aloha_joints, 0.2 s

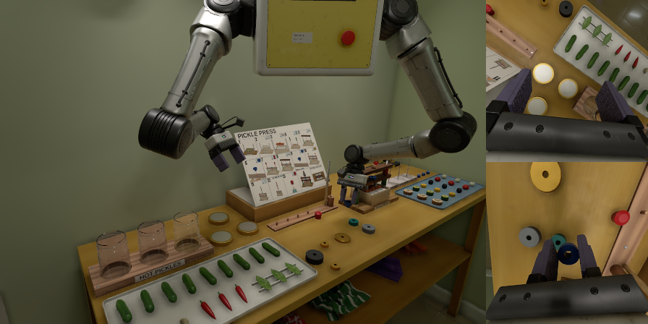R joints -18 34 -32 103 37 -76 67, 162 -227 101, -27 20 -94, 60 80 0, 30. L joints -41 21 1 135 53 -104 76, 93 214 279, -35 -51 -79, -84 55 2, 94. Torso joints 741. Base. Camera -874 232 594, 95 -5 -31, -5 -100 0
[-0.716, 0.375, 0.021, 2.349, 0.930, -1.814, 1.332, 1.00, -0.319, 0.586, -0.551, 1.797, 0.646, -1.330, 1.175, 0.32, 0.741, 0.000, 0.000, 0.000]

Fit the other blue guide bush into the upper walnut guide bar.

[-0.716, 0.375, 0.021, 2.350, 0.929, -1.815, 1.332, 1.00, -0.278, 0.663, -0.533, 1.900, 0.721, -1.442, 1.140, 0.00, 0.741, 0.000, 0.000, 0.000]
